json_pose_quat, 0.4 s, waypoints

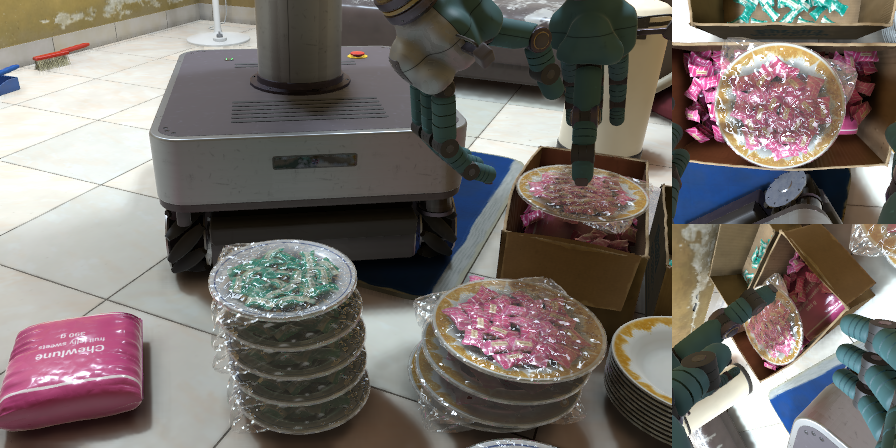R 438 273 326, -12 66 -75, 13 -73 -67, 125, tips 0 -78 232, 37 76 234, 0 76 234, -37 76 234. L 354 451 258, 5 14 -99, 86 -50 -3, 202, tips 0 133 224, 37 -131 226, 0 -131 226, -37 -131 226. Camera 1294 -86 626, -88 11 -46, 12 99 0
{"right": {"position": [0.438, 0.273, 0.326], "rotation": [0.356, -0.931, -0.081, 0.032], "gripper": 0.125, "thumb": [0.000, -0.078, 0.232], "index": [0.037, 0.076, 0.234], "middle": [0.000, 0.076, 0.234], "ring": [-0.037, 0.076, 0.234]}, "left": {"position": [0.354, 0.451, 0.258], "rotation": [0.050, -0.865, -0.496, -0.058], "gripper": 0.202, "thumb": [0.000, 0.133, 0.224], "index": [0.037, -0.131, 0.226], "middle": [0.000, -0.131, 0.226], "ring": [-0.037, -0.131, 0.226]}}

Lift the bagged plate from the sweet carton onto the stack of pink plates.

{"right": {"position": [0.434, 0.278, 0.318], "gripper": 0.099, "thumb": [0.000, -0.066, 0.232], "index": [0.037, 0.061, 0.234], "middle": [0.000, 0.060, 0.234], "ring": [-0.037, 0.060, 0.234]}, "left": {"position": [0.351, 0.456, 0.241], "thumb": [0.000, 0.134, 0.223]}}
